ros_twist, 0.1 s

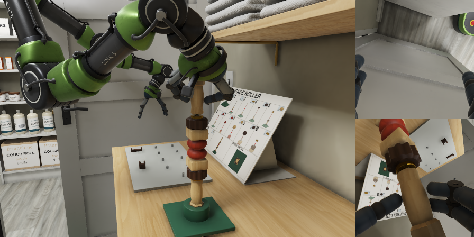R 442 -514 294, 30 64 -70, -74 62 24, 29, tips 0 -23 129, 12 22 131, -12 22 131. L 637 240 108, 0 0 -100, -100 0 0, 126, tips 0 75 145, 12 -74 147, -12 -74 147. Base. Camera 141 -995 378, 45 87 -22, 89 -46 -1

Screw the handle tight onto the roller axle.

right_twist: {linear: {x: 0.000, y: 0.000, z: 0.000}, angular: {x: 0.00, y: 0.00, z: 0.00}}
right_gripper: {position: 0.029}
right_thumb: {thumb_x: 0.000, thumb_y: 0.000, thumb_z: 0.000}
right_index: {index_x: 0.000, index_y: 0.000, index_z: 0.000}
right_middle: {middle_x: 0.000, middle_y: 0.000, middle_z: 0.000}
left_twist: {linear: {x: 0.000, y: 0.000, z: 0.000}, angular: {x: 0.00, y: 0.00, z: 0.00}}
left_gripper: {position: 0.126}
left_thumb: {thumb_x: 0.000, thumb_y: 0.000, thumb_z: 0.000}
left_index: {index_x: 0.000, index_y: 0.000, index_z: 0.000}
left_middle: {middle_x: 0.000, middle_y: 0.000, middle_z: 0.000}
cmd_vel: {linear: {x: 0.000, y: 0.000}, angular: {z: 0.00}}
